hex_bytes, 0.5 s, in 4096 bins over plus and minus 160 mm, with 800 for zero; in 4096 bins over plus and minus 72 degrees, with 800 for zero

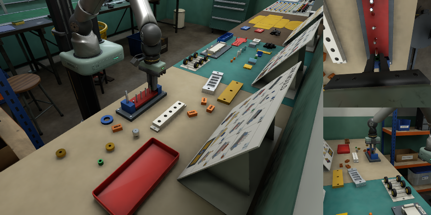R -40 453 715, 0 100 0, -79 0 61, 14. Camera 516, 0 63 78, 100 0 0

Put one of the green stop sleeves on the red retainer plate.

8037FE88B800800800FFF
